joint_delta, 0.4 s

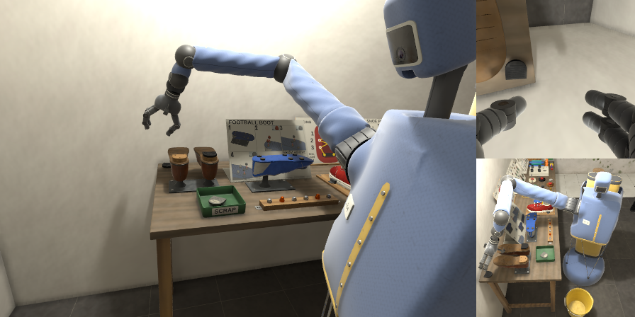R joints 141 55 -133 97 -74 -2 110, 860 -581 1013, 47 -26 -84, 87 31 39, 74, tips 0 -49 176, 15 47 178, -15 47 178. Torso joints 447. Base. Camera 356 494 1235, 11 -95 -30, -99 -13 5

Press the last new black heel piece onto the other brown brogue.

R480491494431493543465501t500500500i500500500m500500500 T502 B500500500
